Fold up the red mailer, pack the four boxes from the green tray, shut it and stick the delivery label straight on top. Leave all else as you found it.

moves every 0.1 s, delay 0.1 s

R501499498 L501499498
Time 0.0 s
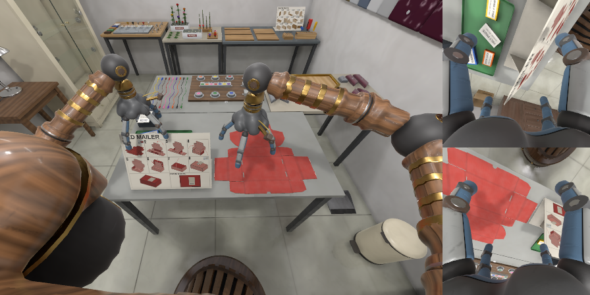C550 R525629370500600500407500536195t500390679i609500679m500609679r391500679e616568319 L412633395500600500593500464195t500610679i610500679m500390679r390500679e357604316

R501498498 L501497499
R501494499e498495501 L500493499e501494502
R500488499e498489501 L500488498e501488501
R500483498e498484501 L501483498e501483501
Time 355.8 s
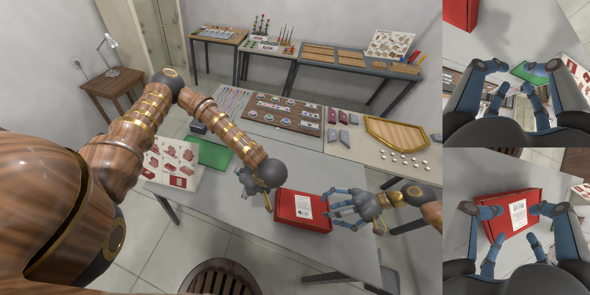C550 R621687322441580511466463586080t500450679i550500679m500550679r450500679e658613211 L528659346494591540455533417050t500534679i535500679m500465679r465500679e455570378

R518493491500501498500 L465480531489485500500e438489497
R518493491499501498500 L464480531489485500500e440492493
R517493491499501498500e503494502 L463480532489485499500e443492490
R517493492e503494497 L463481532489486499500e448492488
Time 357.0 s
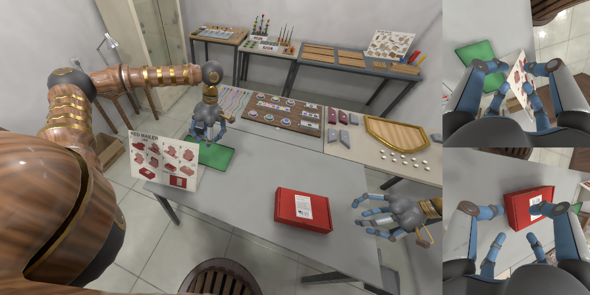C550 R648679311448584512467468589080t500450679i550500679m500550679r450500679e662603202 L479639389490597477522480405050t500534679i535500679m500465679r465500679e390565363

R518493491499501498500 L463514531489485501500e494511496
R517494491499501498500 L463518531489486500500e498516498
R515494492 L463521530489486500500e502518500
R513494493500501499500 L465520528490487500500e506517502
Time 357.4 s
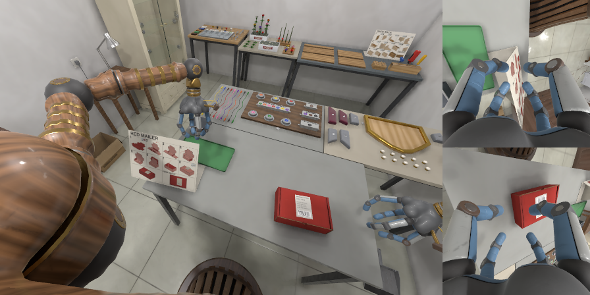C550 R656676307449585511468469589080t500450679i550500679m500550679r450500679e662600200 L463646402498591458542463417050t500534679i535500679m500465679r465500679e387571361

R510495495 L471517523492490500500e508515503
R506497496500500499500 L479513516495492501500e509508505
L488508509498495501500e507505504
R501498498 L495502504500498501500
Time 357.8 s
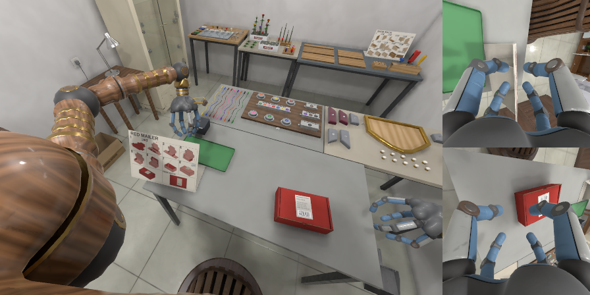C550 R660675306451586512468469590080t500450679i550500679m500550679r450500679e663598198 L454652410504586449552455428050t500534679i535500679m500465679r465500679e389576362

L498500500
hold
L499499499500500500500
R499500500
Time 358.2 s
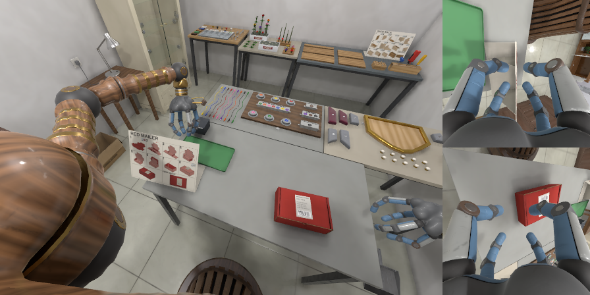C550 R660675306450586512468469590080t500450679i550500679m500550679r450500679e663598199 L453652410504586449553455428050t500534679i535500679m500465679r465500679e389576362

hold
hold
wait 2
L499500498
hold
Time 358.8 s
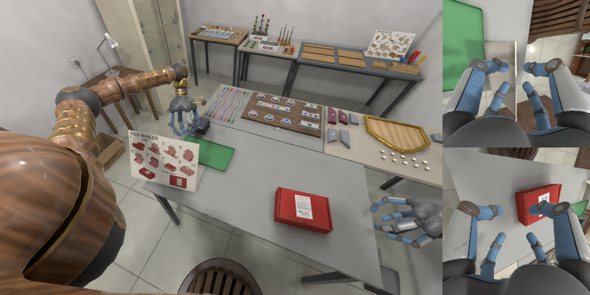C550 R660675306450586512468469590080t500450679i549500679m500550679r450500679e663599199 L453652410504586449553455428050t500534679i535500679m500465679r465500679e389576362

hold
L499499499
Lt500498500i499500500m500501500r502500500
L500505495t500494500i496500500m500505500r505500500
L501513491
L501519488t500494500i496500500m500505500r505500500
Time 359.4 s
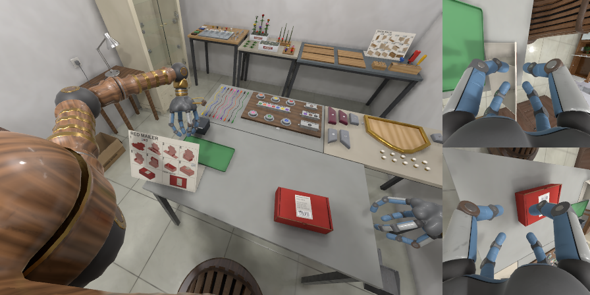C550 R660675306450586512468469590080t500450679i549500679m500550679r450500679e663599199 L454654409504586449553455428043t500531679i533500679m500467679r468500679e388578361

L501520487t500494500i496500500m500505500r505500500
L500519488t500494500i496500500m500505500r505500500
L499516489t500494500i496500500m500505500r505500500
L500512491t500494500i495500500m500505500r505500500e500505499
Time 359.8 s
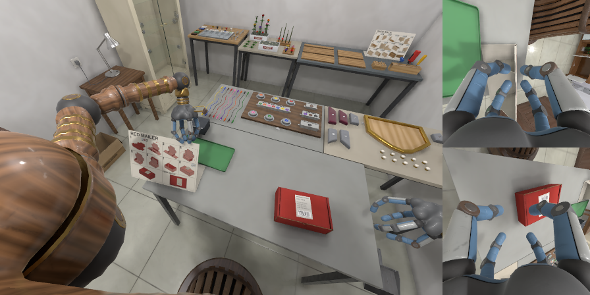C550 R660675306450586512468469590080t500450679i550500679m500550679r450500679e663599199 L454662404504586449553455428030t500523679i529500679m500473679r474500679e387583359

L500508494t500494500i495500500m500505500r505500500
L499506496t500494500i495500500m500506500r506500500
L499505496t500494500i495500500m500506500r506500500
Lt500494500i495500500m500506500r506500500
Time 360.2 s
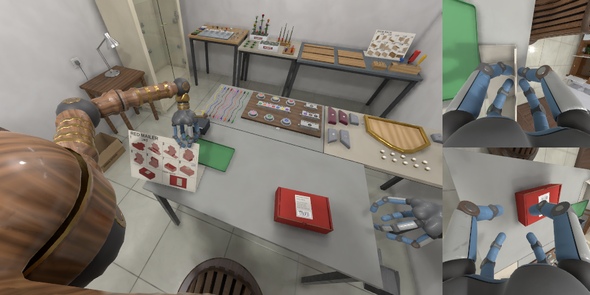C550 R660675306450586512468469590080t500450679i549500679m500550679r450500679e663598199 L454666402504586449553455428017t500516679i523500679m500479679r480500679e386584358

L500501498t500494499i495500500m500506499r506500499
Li495500500m500506499r506500499
Lt500500499i495500500m500503500r506500500
R499499499 L499500499i494500500m499500500r505500500
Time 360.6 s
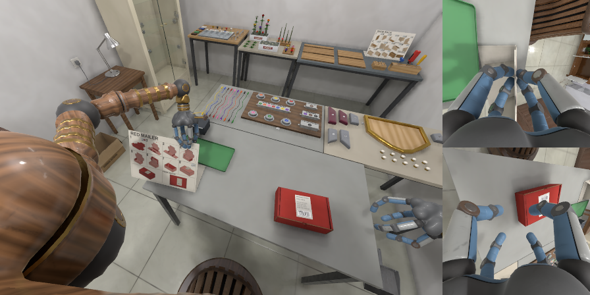C550 R660675306450586512468469590080t500450679i550500679m500550679r450500679e663598199 L455667401504586449553455428007t500511680i518500679m501484680r486500679e386584358

Li497500499m499500499r506500499
Lt500496498i495500497m499506497r506500496
Lt500487493i483501489m499519489r518499488
Lt500479487i472501480m499531480r530499478
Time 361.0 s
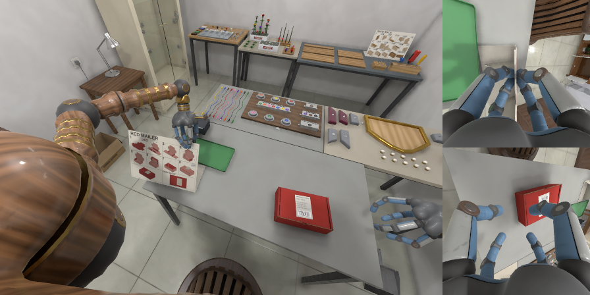C550 R660675306450586512468469590080t500450679i550500679m500550679r450500679e663598199 L455667401504586449553455428005t500511679i514499678m501487678r489500679e386584358

Lt500476484i468502477m499533476r534500474
Li470502478m498532477
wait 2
L505499495500501500500
L514499489
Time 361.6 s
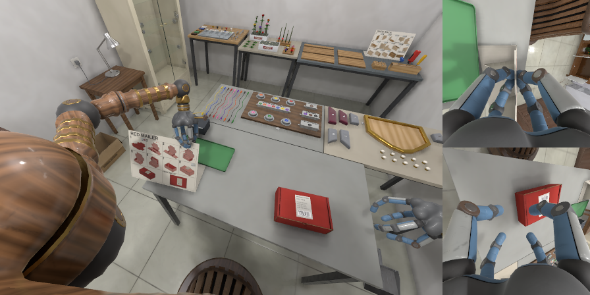C550 R660675306451586512468469590080t500450679i550500679m500550679r450500679e663598199 L456667400504586449553455428002t500510678i512499677m502488678r490500678e386585358

L520499485500501500500
L521499484500501500500e507501504
L521499484500502500500i471503479m496531478e508499505
L521499484
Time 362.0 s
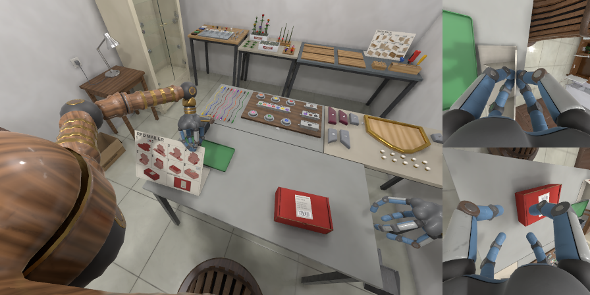C550 R660675306450586512468469590080t500450679i549500679m500550679r450500679e663598199 L465667394502586449551455426002t500510678i512499677m502488678r490500678e388585359

L522499485500501499500
L523499485500501499500
L523499485500501500500
L524499486500501500500
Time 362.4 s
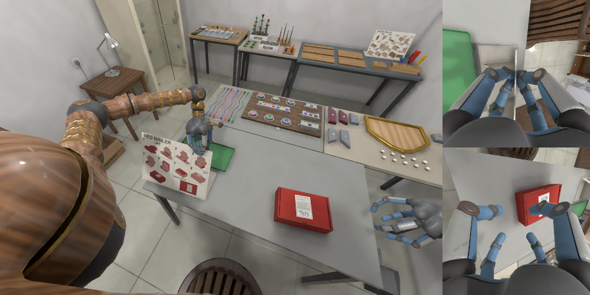C550 R660675306451586512468469590080t500450679i550500679m500550679r450500679e663598199 L475667388501586449549455425002t500510678i512499677m502488678r490500678e392587361

L525499487500501500500e516502508
L525499486500501499500e516502508
L525499486500501499500t500477484m495531478e515502507
L525499486500501500500
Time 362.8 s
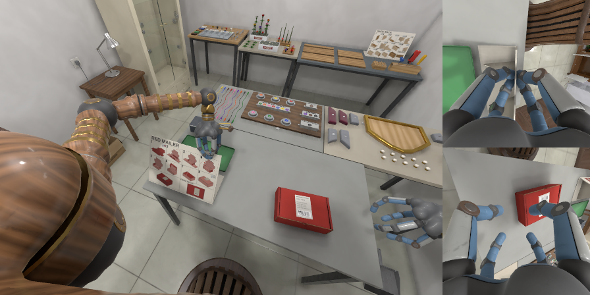C550 R660675306450586512468469590080t500450679i550500679m500550679r450500679e662598199 L487667382500586449547455424002t500510678i512499677m502488678r490500678e398588364

L524499486500502500500
L524499487
L525499487500501499500i471503480m494530478
L525500486500501499500e519502507
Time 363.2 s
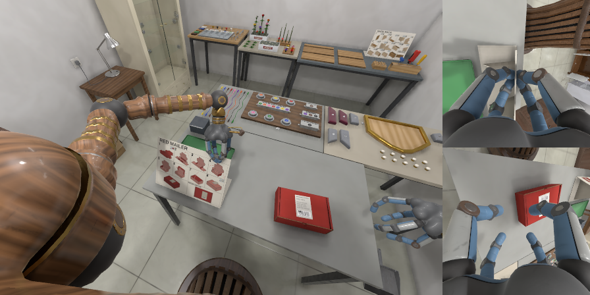C550 R660675306450586512468469590080t500450679i549500679m500550679r450500679e662598199 L498667376499586449545455423002t500510678i512499677m502488678r490500678e405590367

L524500486500501500500
L524499487500501500500
L522499488500501499500
L517499490500501499500
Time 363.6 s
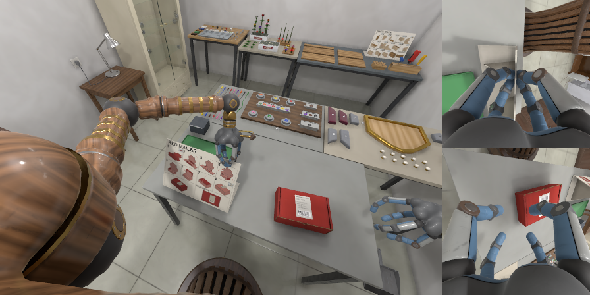C550 R660675306450586512468469590080t500450679i550500679m500550679r450500679e662598199 L509667371498586449544455422002t500510678i512499677m502488678r490500678e414591370

L510499493
L506499496t500476483i472504480m493530478r533501475
L502499498500500500500
hold
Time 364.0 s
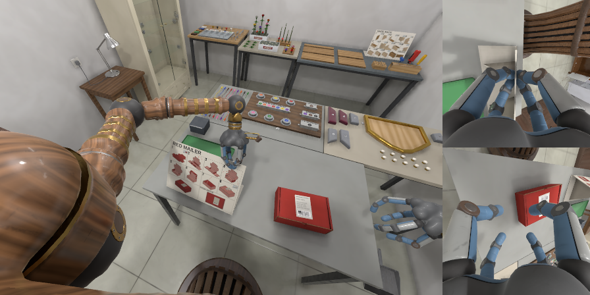C550 R660675306450586512468469590080t500450679i550500679m500550679r450500679e662598199 L513667369497586449543455422002t500510678i512499677m502488678r490500678e417591371

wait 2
L498499499
hold
L497499499
Lm492530479r532501476
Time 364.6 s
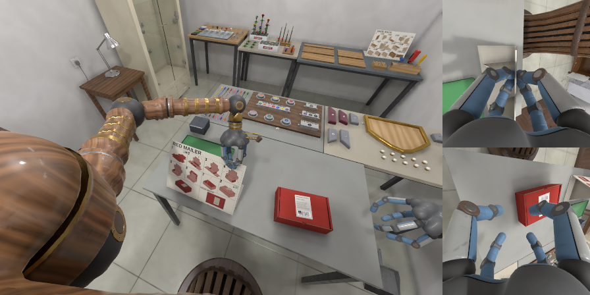C550 R660675306450586512468469590080t500450679i549500679m500550679r450500679e662598199 L513667369497586449543455422002t500510678i512499677m502488678r490500678e416591371

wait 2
Lt500485490i483503489m496519488r521501486
Lt500497498i497500498m499503498r504500498
Lt500501500i501500500m500499500r499500500
Lt500501500i501500500m500499500r499500500
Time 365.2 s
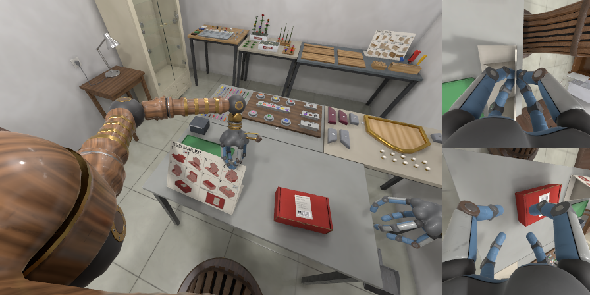C550 R660675306450586512468469590080t500450679i549500679m500550679r450500679e662598199 L513667369497586449543455422006t500512679i515498678m502486679r488500679e416591371

Lt500501499i501501499m499499499r498500499
Lt500502499i501501499m499498499r498500499
Lt500508500i507501500m498493500r492500500
Lt500516500i515501500m498485500r487500500
Lt500518501i519501501m498481501r483500501
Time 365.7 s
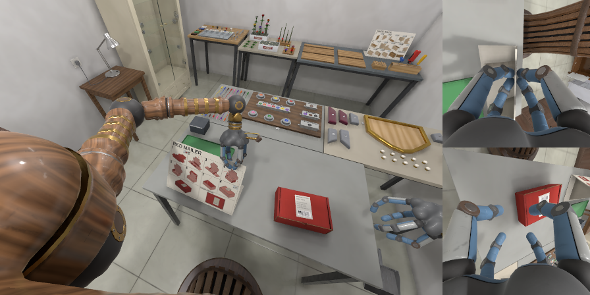C550 R660675306450586512468469590080t500450679i549500679m500550679r450500679e662598199 L513667369497586449543455422022t500521678i521499678m501479678r481500678e416591371

Lt500517501i519501501m499481501r481500501
Lt500515501i517500501m500484501r482500501
Li509500500m500491500
Lt500505500i504500500
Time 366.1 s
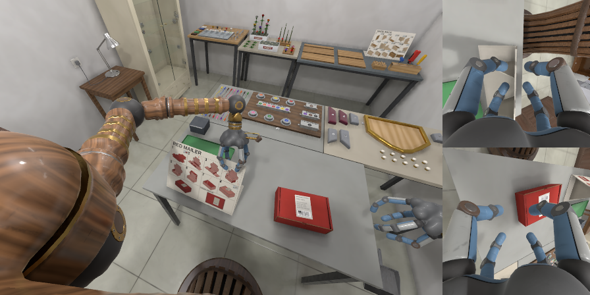C550 R660675306450586512468469590080t500450679i549500679m500550679r450500679e662598199 L513667369497586449543455422062t500541679i542500679m500459679r460500679e416591371

hold
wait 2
L499498501
L499493503
L499486507e505490504
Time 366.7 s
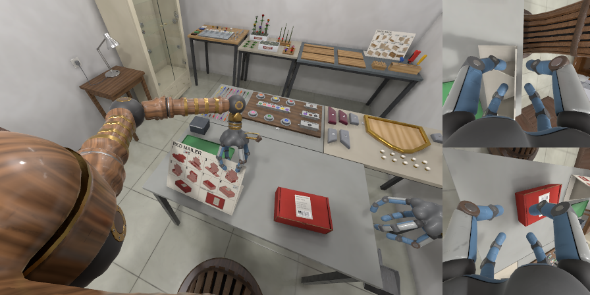C550 R660675306450586512468469590080t500450679i550500679m500550679r450500679e662598199 L513666369497586449543455422064t500542679i542500678m500458678r458500679e417591371

L499478512e505485505
L499471515e505483505
L498468514e505483505
L496467507e502483504
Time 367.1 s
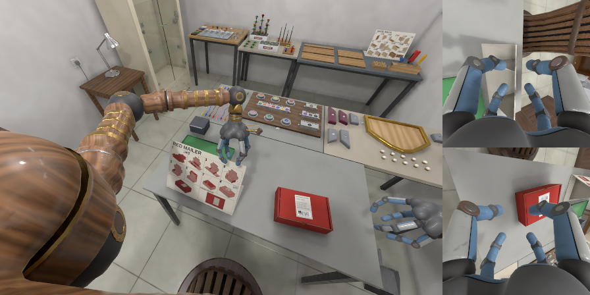C550 R660675306450586512468469590080t500450679i550500679m500550679r450500679e662599199 L513656375498586449543455422064t500542679i542500678m500458678r458500679e417583373

L493470492e495487501
L490474481e487488498
L489479478
L492484483
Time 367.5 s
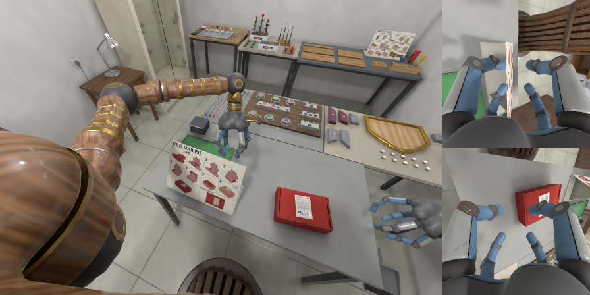C550 R660675306450586512468469590080t500450679i550500679m500550679r450500679e662598199 L510644371498586450543455422064t500542679i542500678m500458678r458500679e412577372

L495491490
L497496495
hold
hold
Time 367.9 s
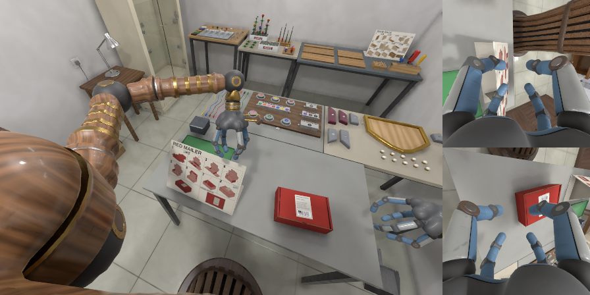C550 R660675306450586512468469590080t500450679i550500679m500550679r450500679e662598199 L509640368497586449543455422064t500542679i542500678m500458678r458500679e410577372

hold
L498499498
hold
hold
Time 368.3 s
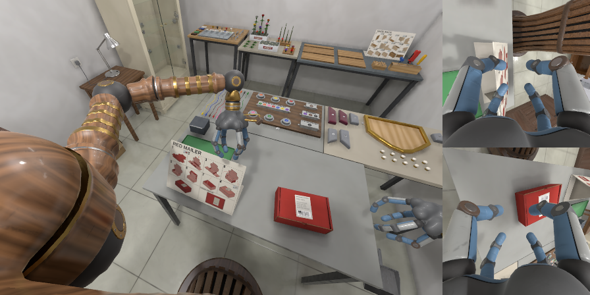C550 R660675306450586512468469590080t500450679i550500679m500550679r450500679e662598199 L509640367497586449543455422064t500542679i542500678m500458678r458500679e410577372

hold
hold
hold
hold
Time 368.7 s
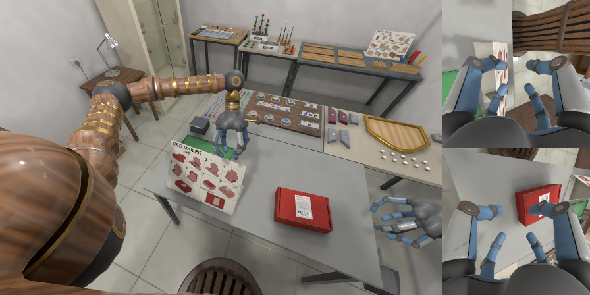C550 R660675306450586512468469590080t500450679i549500679m500550679r450500679e662598199 L509640367497586449543455422064t500542679i542500678m500458678r458500679e410577372

hold
hold
hold
hold
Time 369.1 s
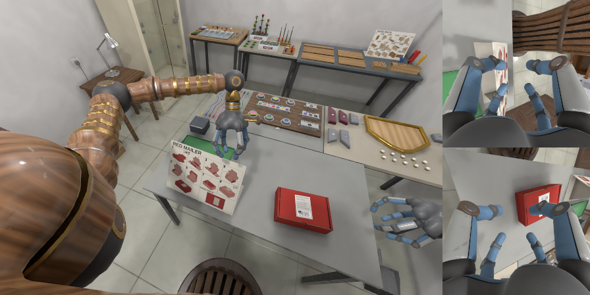C550 R660675306450586512468469590080t500450679i550500679m500550679r450500679e662598199 L509640367497586449543455422064t500542679i542500678m500458678r458500679e410577372

done
